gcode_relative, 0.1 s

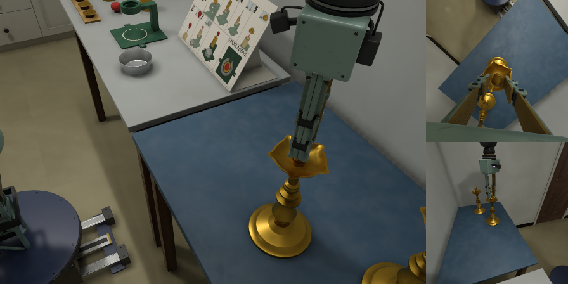R 646 686 297, 0 0 -100, -61 79 0, 43. Camera 970 332 730, -63 34 -70, 46 89 2

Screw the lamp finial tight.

G91 G1 X-0.1 Y0.1 Z0.0 A0.0 B0.0 C5.6 S43.1
